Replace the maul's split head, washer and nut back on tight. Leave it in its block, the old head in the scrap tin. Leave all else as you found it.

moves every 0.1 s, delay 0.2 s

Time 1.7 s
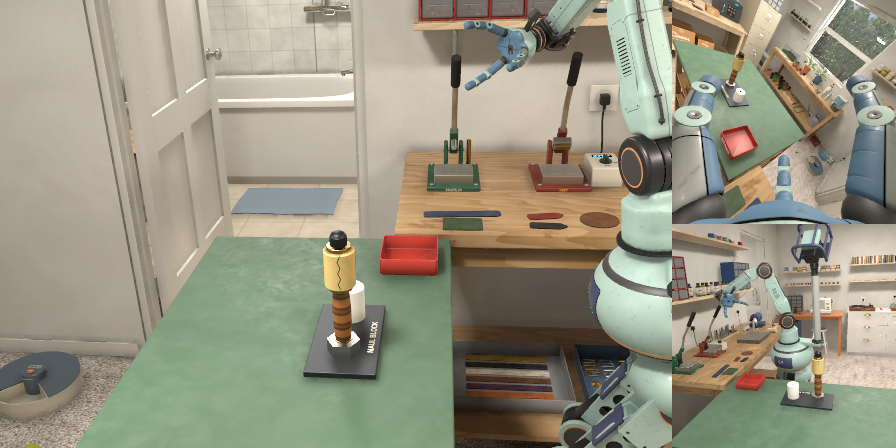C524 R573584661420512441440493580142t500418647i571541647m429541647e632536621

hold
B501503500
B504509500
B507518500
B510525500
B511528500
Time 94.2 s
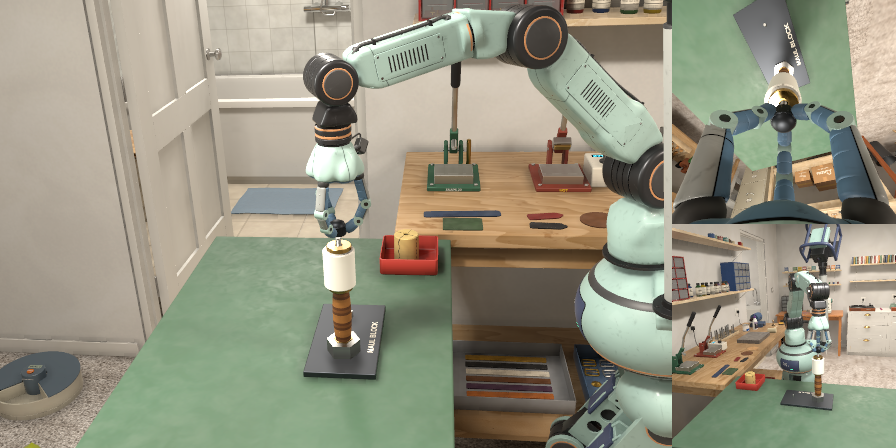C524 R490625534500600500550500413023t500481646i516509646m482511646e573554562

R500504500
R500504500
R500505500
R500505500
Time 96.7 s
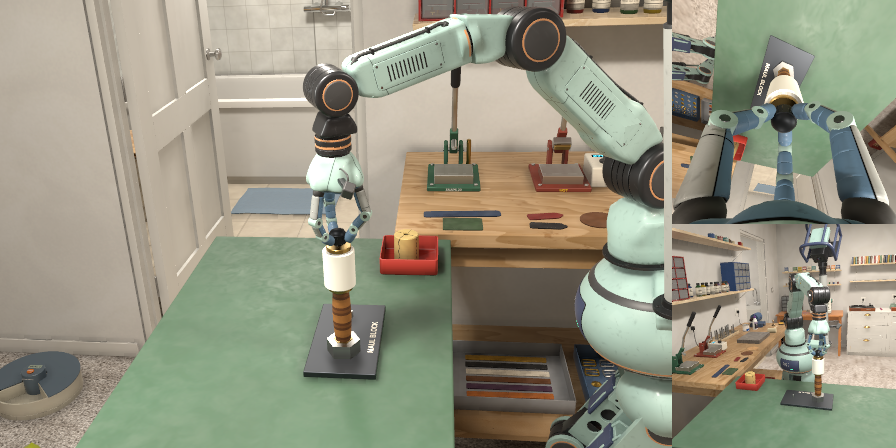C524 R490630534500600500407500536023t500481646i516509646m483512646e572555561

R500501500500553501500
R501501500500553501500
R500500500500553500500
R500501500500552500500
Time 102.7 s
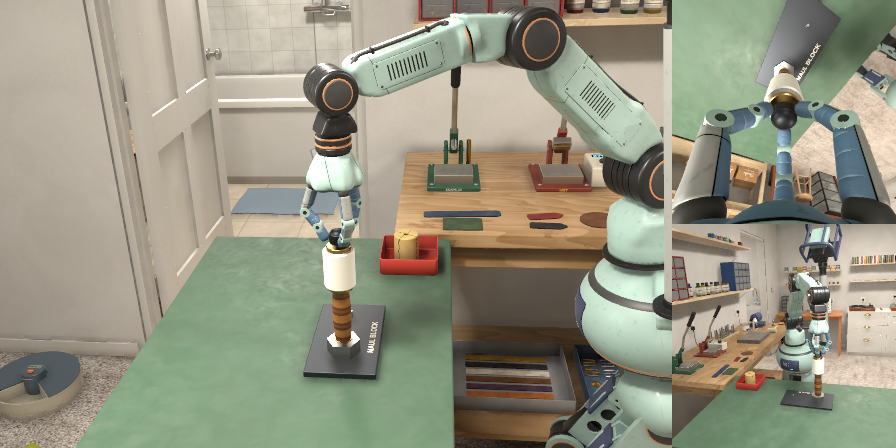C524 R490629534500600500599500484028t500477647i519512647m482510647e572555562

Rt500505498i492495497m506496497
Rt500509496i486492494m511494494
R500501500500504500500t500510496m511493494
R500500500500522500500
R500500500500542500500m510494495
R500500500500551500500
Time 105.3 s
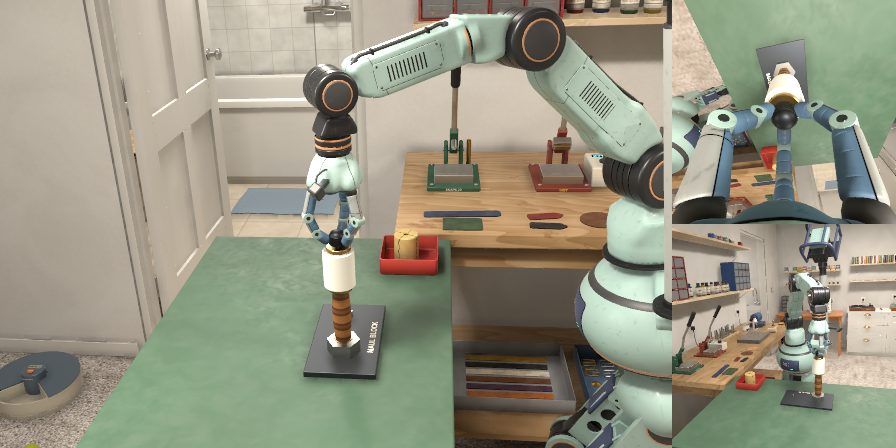C524 R490630534500600500440500580024t500479646i518511646m485509646e572555561

R500500500500554501500
R500500500500553501500
R500500500500553500500
R500500500500553500500
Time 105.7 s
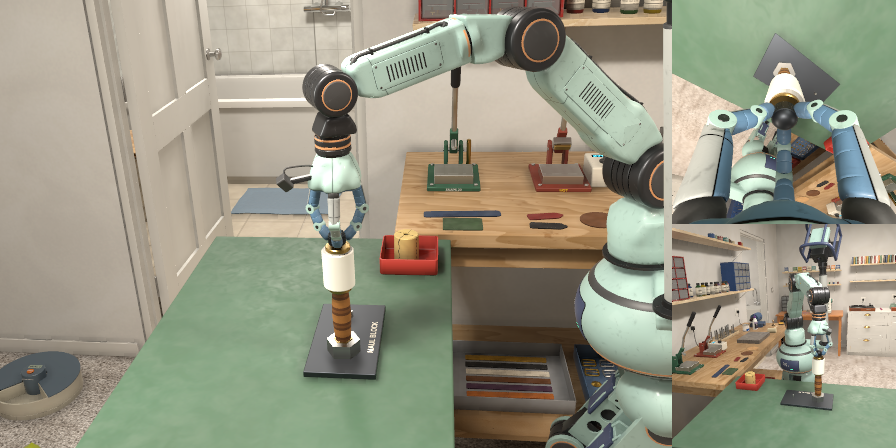C524 R490630534500600500516500599024t500479646i519511646m485509646e572555561

R500500500500551501500
R500500500500532501500
R500500500500512500500
hold
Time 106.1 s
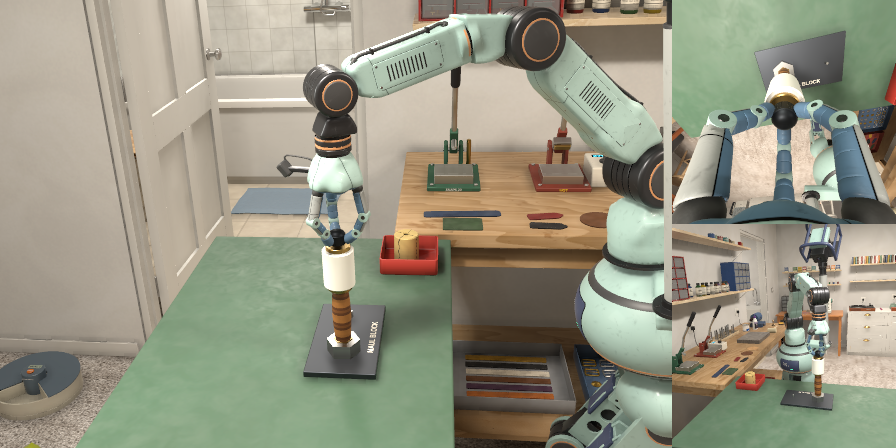C524 R490630534500600500581500559024t500479646i519511646m485509646e572555562

hold
R500500500500498500500t500509496i487493494m511494495
R500500500500496500500t500503499i496497499m504498499
R500500500500492500500t500499500i501500500m499501500
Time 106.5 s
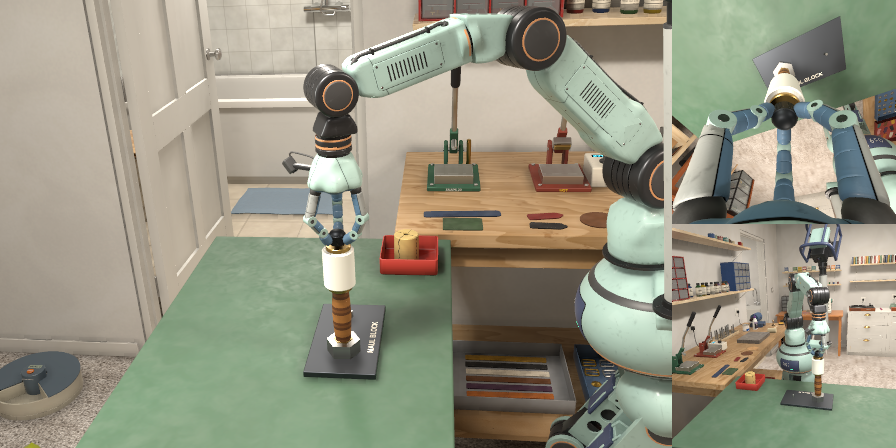C524 R490630534500600500587500550024t500479646i519511646m485509646e572555562

R500500500500486500500t500497500i503501500m498502500
R499500500500471500500t500495500i504502500m496503500
R499500500500456499500t500491500i508503500m491506500
R500500500500450499500t500494500i506503500m491505500
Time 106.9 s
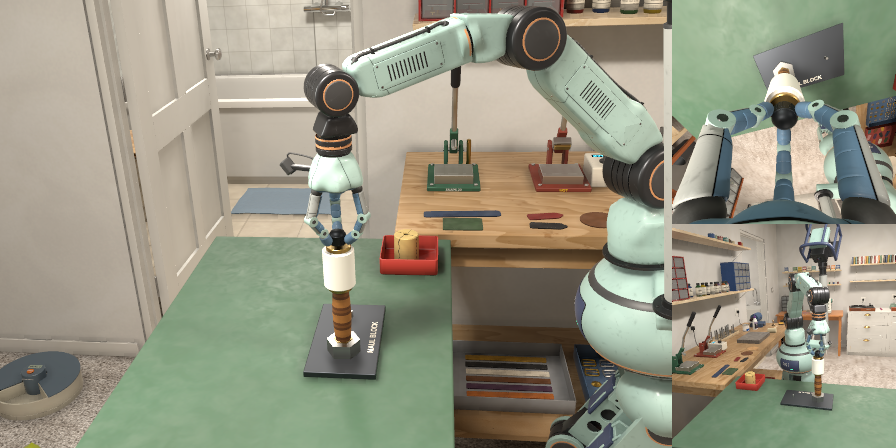C524 R490630534500600500580500560028t500477646i520512647m483510646e572555562

R500500500500448500500i503502500m494503500
R500500500500447500500
R500500500500447500500
R500500500500448499500
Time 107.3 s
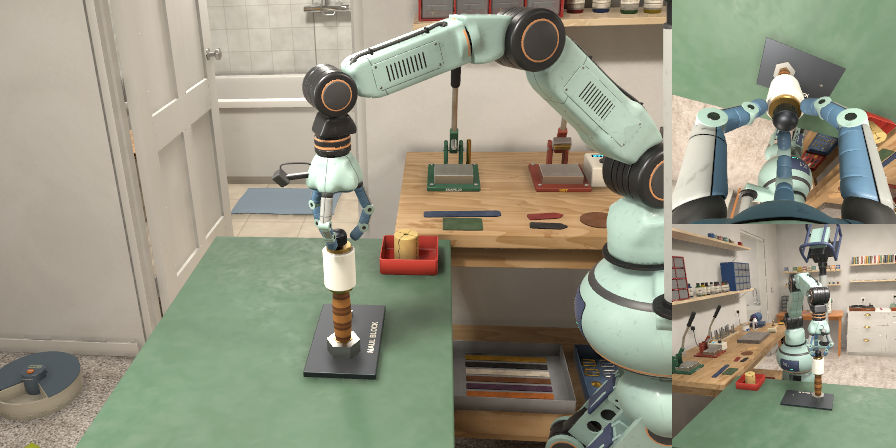C524 R490630534500600500522500598044t500470646i526515647m474515647e572555561

R500500500500448499500
R500500500500448500500
R500500500500448500500
R500500500500448499500
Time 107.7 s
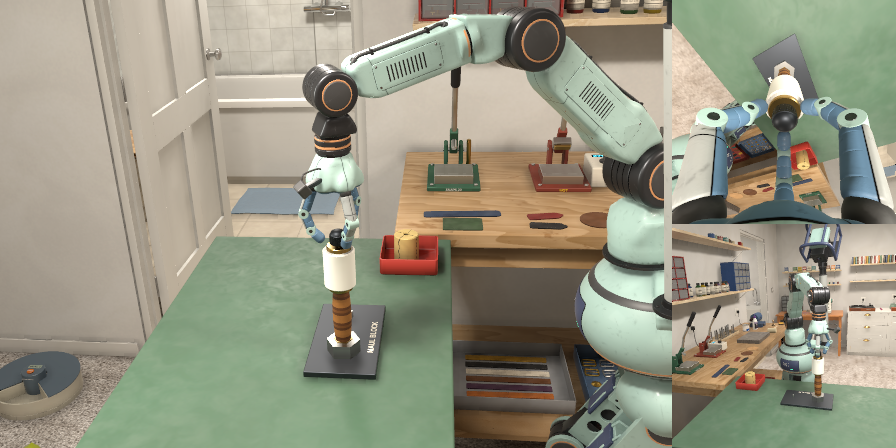C524 R490630534500600500447500585044t500470646i526515647m474515647e572555561

R500500500500447499500
R500500500500447499500
R500500500500447500500
R500500500500448500500
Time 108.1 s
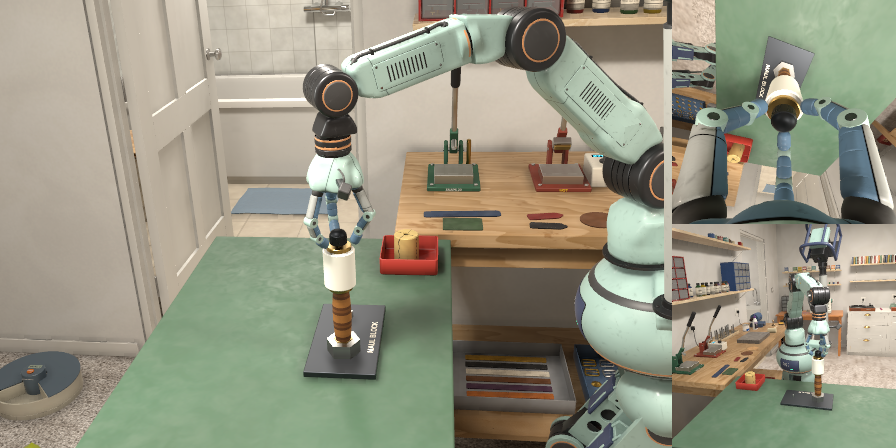C524 R490630534500600500403500524044t500470646i526515647m474515647e572555561

R500500500500448499500
R500500500500447499500
R500500500500448499500
R500500500500448500500
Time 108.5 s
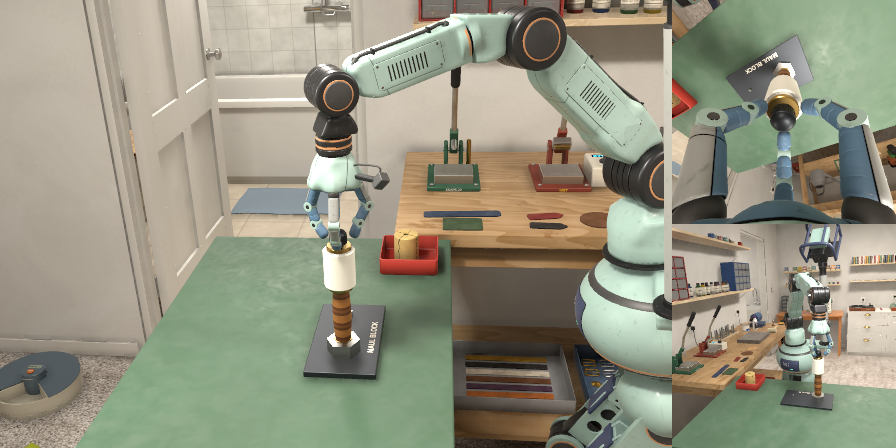C524 R490630534500600500415500448044t500470646i526515647m474515647e572555561

R500500500500449500500
R500500500500449500500
R500500500500448499500
R500500500500448499500
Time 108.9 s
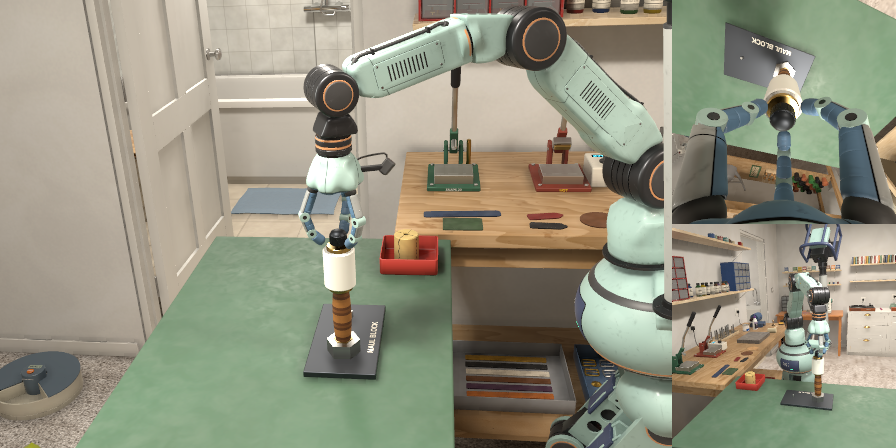C524 R490630534499600500476500403044t500470646i526515647m474515647e572555561

R500500500500448500500
R500500500500448500500
R500500500500448500500
R500500500500448500500
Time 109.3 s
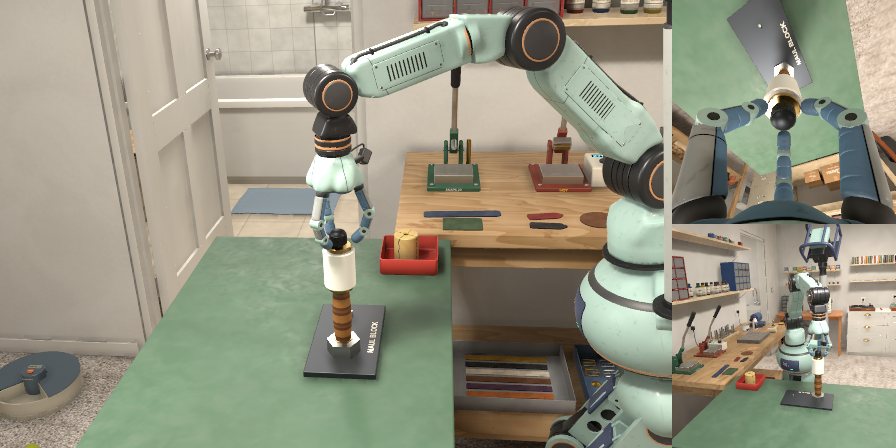C524 R490630534500600500551500414044t500470646i526515647m474515647e572555562

R500500500500452500500
R500500500500470500500
R500500500500489500500
R500500500500498500500
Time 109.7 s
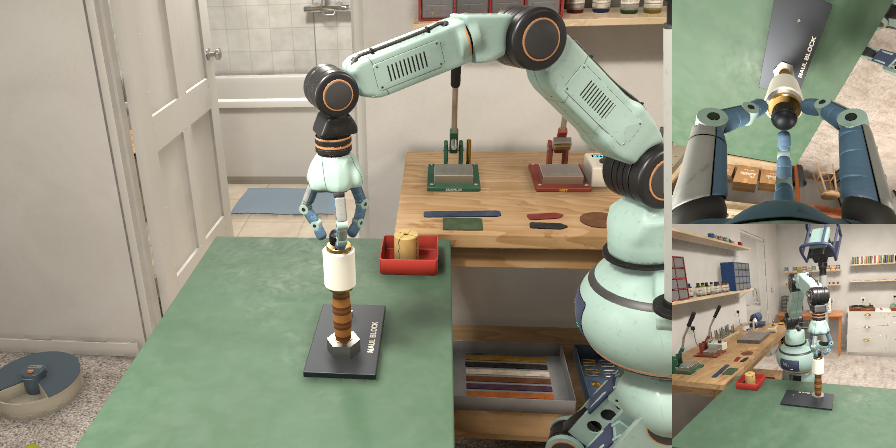C524 R490630534500600500596500472044t500470646i526515647m474515647e572555562

hold
hold
Rt500504500i495497500m504498500
hold
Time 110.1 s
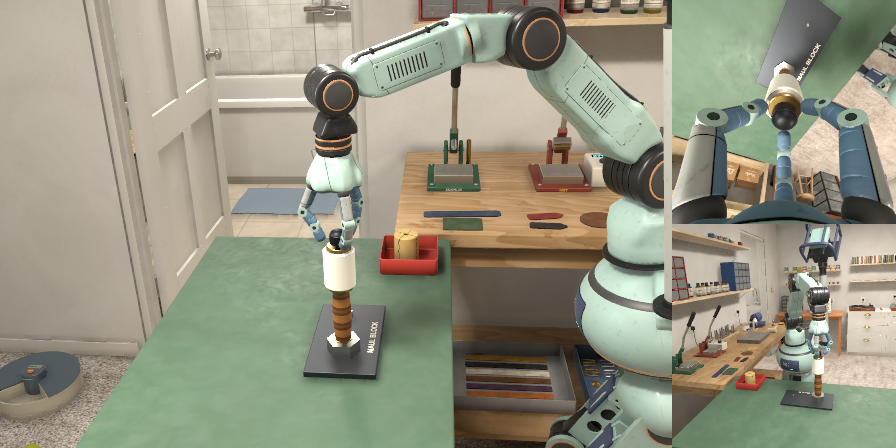C524 R490630534500600500598500482044t500470646i526515647m474515647e572555562

Rt500504500m504498500
Rt500504500i495497500m504497500
Rt500504500i495497500m504497500
Rt500504500i495497500m504497500
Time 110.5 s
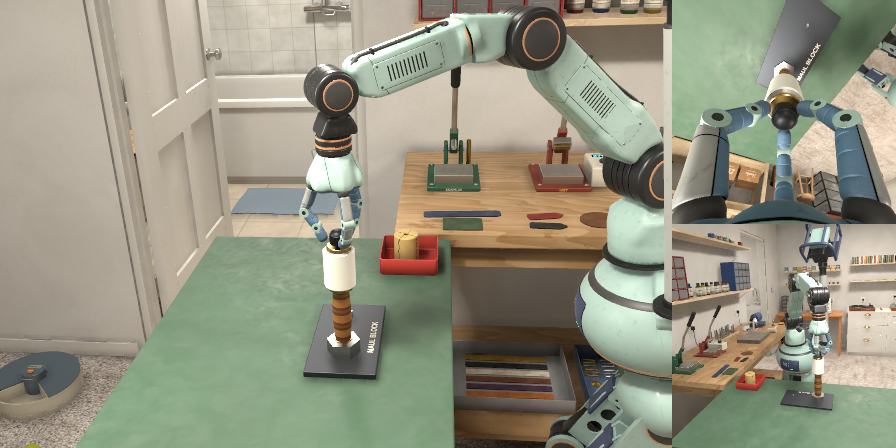C524 R490630534500600500598500482035t500474646i521513647m478513647e572555562

Rt500504500i499499499m504498500
Rt500505500m505498500
Rt500499500m505498500
Rt500503499i493496498m504497498
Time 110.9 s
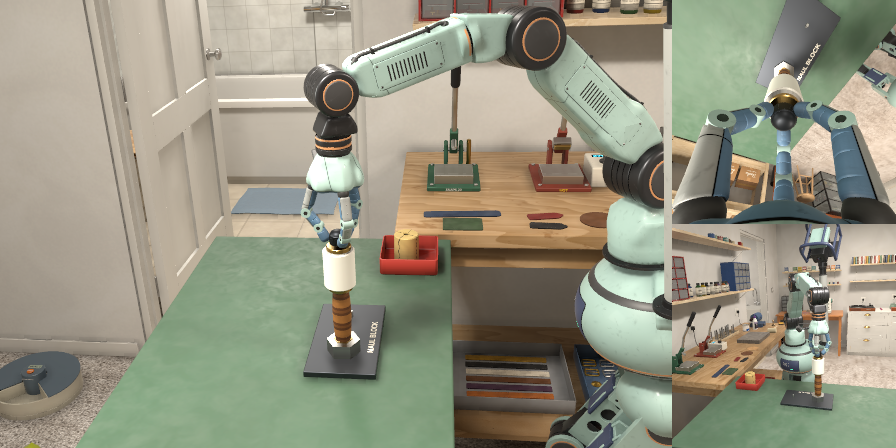C524 R490630534500600500598500482027t500479647i519511647m482510647e572555562

Rt500507497i487492495m509494495
Rt500510496i485492494m510494494
R500500500500504500500i487493494
R500500500500522500500
R500500500500542500500
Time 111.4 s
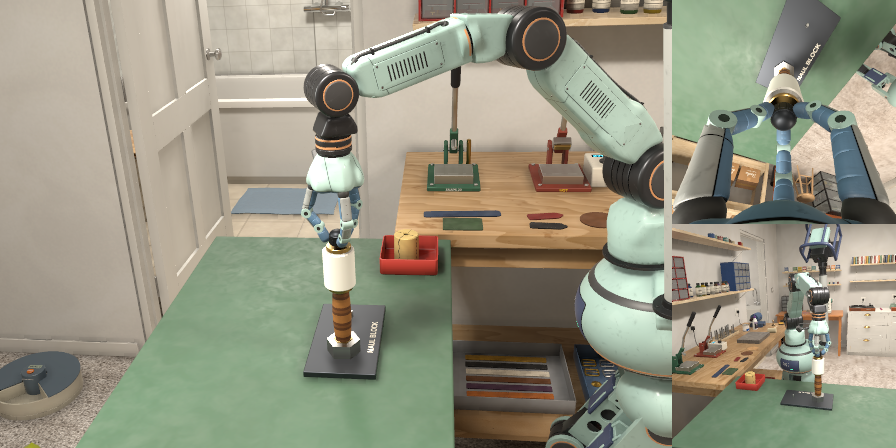C524 R490630534500600500598500482024t500479647i518510647m484509646e572555562

R500500500500551500500t500510496i487492494m511494494
R500500499500554500500i486492493m511493494
R500500499500554500500t500512495i485491492m513492493
R500500500500553501500t500513494i483491491m514492492
